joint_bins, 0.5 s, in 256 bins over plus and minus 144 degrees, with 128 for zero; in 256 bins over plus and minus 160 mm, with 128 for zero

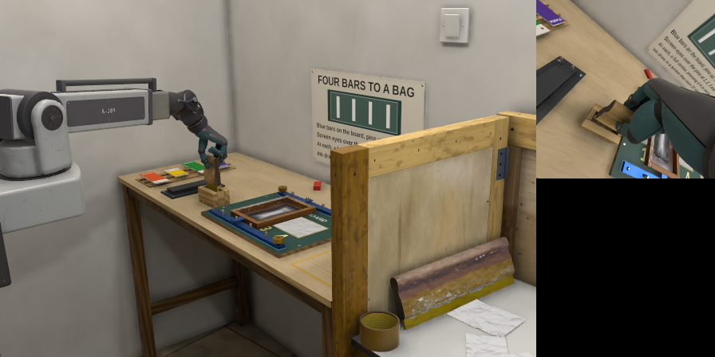R joints -23 83 60 -15 -56 32, 632 221 129, -11 1 -99, 99 -6 -11, 10, tips 15 33 122, 24 57 122, 6 58 123, -8 28 64, -17 31 56. Torso joints 704. Base. Camera -258 -1422 645, 53 79 -29, 82 -57 -4

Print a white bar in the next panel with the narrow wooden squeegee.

128 125 131 127 131 129 0 128 128 128 128 128 128 128 128 128 128 128 128 128 128 128 128 128 128 128
